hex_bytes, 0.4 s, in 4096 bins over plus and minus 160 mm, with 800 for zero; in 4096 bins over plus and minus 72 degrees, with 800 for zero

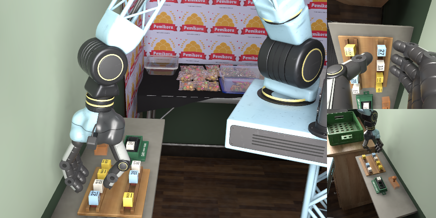R -147 512 822, -10 100 1, -99 -10 5, 38, tips 0 -31 176, 30 31 178, 0 30 178, -30 31 178. Camera 599, 1 38 92, 100 -2 0

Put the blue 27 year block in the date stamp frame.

7F98048317FA7FF800BFF800800800800800800800800800800800800
